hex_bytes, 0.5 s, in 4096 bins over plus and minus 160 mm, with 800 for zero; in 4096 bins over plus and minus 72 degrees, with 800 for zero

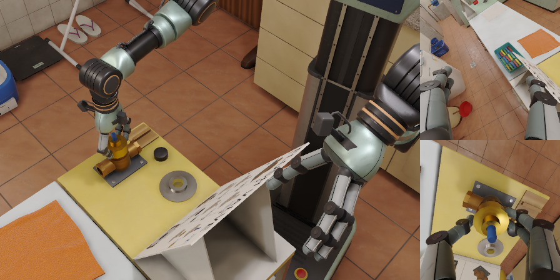R -232 944 774, 0 100 1, 34 -1 94, 50, tips 0 -34 145, 12 33 146, -12 34 146. L 123 552 338, -63 66 -41, -25 34 91, 126, tips 0 75 145, 12 -74 147, -12 -74 147. Base. Camera 1036, 1 77 64, 100 -1 0

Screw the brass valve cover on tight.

8017F97FF7FC7FE826B6C80074182D80088A81F800893820800800800800800800000800800800800800800800800800800800800
